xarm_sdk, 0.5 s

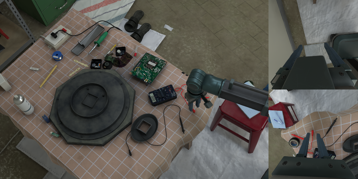R 687 -14 66, 1 0 -100, 37 93 1, 24. L 383 532 66, 0 0 -100, 0 -100 0, 80. Camera 347 537 1384, 40 -30 -86, -76 -64 -13
right.set_servo_cartesian([687.1, -14.1, 66.3, 179.7, 0.5, 158.2])
right.set_gripper_position(257)
left.set_servo_cartesian([383.5, 532.2, 65.7, 179.9, 0.1, 0.0])
left.set_gripper_position(850)

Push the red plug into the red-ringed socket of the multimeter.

right.set_servo_cartesian([685.7, -17.7, 66.3, 179.7, -0.7, 162.2])
left.set_servo_cartesian([383.4, 532.2, 65.9, 179.9, 0.1, 0.0])
